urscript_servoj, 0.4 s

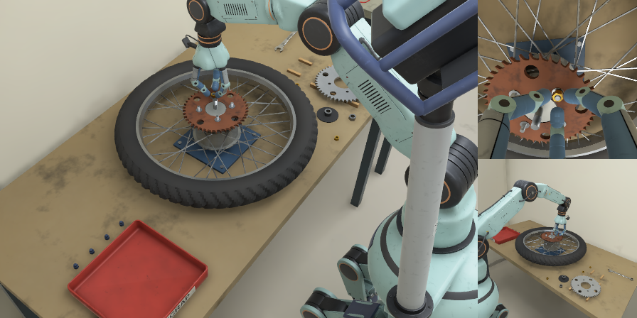R joints -1 38 63 3 72 120, 585 24 155, -7 5 -100, -51 -86 -1, 18, tips 0 -17 147, 15 9 146, -15 8 147. Torso joints 194. Base. Camera -168 777 1083, 44 -49 -75, -76 -66 -1
servoj([-0.0169, 0.6635, 1.1015, 0.0536, 1.2630, 2.1022])
rq_move(222)
set_thumb([0.000, -0.017, 0.147])
set_index([0.015, 0.009, 0.146])
set_middle([-0.015, 0.008, 0.147])
set_torso([0.194])
set_base([0.000, 0.000, 0.0000])

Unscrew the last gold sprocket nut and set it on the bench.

servoj([-0.0181, 0.6730, 1.1142, 0.0496, 1.2408, 2.2879])
rq_move(221)
set_thumb([0.000, -0.017, 0.146])
set_middle([-0.014, 0.008, 0.147])
set_base([0.000, 0.000, 0.0002])
